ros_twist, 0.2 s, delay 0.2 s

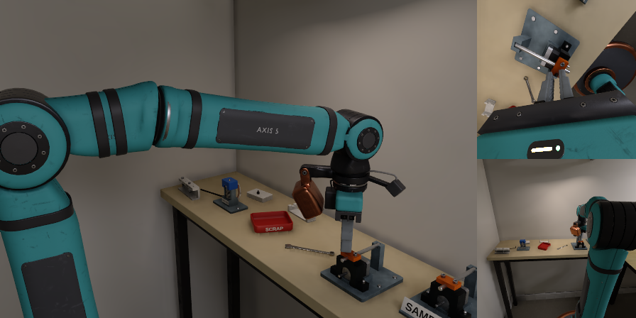R 315 -425 88, 0 0 -100, -99 11 0, 12. Camera -504 -324 526, 94 13 -31, 13 -99 -1

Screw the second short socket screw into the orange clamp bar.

twist: {linear: {x: -0.001, y: -0.001, z: -0.002}, angular: {x: 0.00, y: 0.00, z: -0.95}}
gripper: {position: 0.000}
